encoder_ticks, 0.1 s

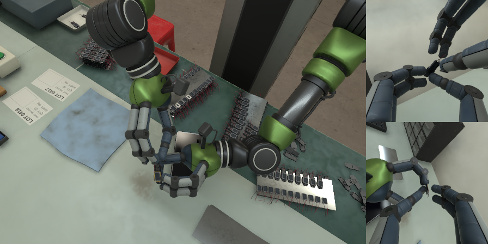R joints -18 -9 104 34 -83 4, 477 25 194, 63 58 -52, 74 -23 63, 18, tips 0 -18 146, 12 17 147, -12 17 146. L joints -8 -8 62 117 -54 -75, 509 56 168, 91 -31 30, -17 -89 -42, 3, tips 0 11 130, 12 -10 131, -12 -7 130. Torso joints 747. Camera 637 151 621, -49 -25 -84, -56 82 9
1841,1946,3231,2437,1104,2088,18,0,-18,146,12,17,147,-12,17,146,1957,1956,2756,3384,1432,1199,3,0,11,130,12,-10,131,-12,-7,130,747

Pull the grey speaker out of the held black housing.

1835,1959,3210,2437,1114,2088,18,0,-18,146,12,17,147,-12,18,146,1957,1956,2756,3384,1432,1199,0,0,10,128,12,-8,129,-12,-6,130,747
